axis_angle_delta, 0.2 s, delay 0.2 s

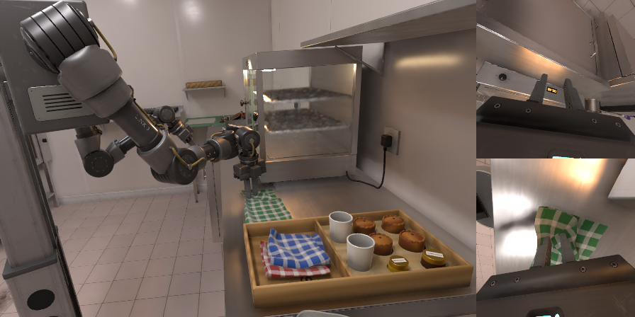R 561 -112 14, 3 0 -100, 100 6 3, 18. L 506 232 122, 59 -7 -81, 12 99 0, 33. Base. Camera 49 -933 456, 47 83 -30, 86 -51 -7

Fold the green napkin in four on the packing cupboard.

right position: 0.4 0.0 -0.2; rotation: 0.14 -0.99 0.00 1.1; gripper: 1.4
left position: 0.1 0.0 0.0
base: 0.0 0.0 0.0
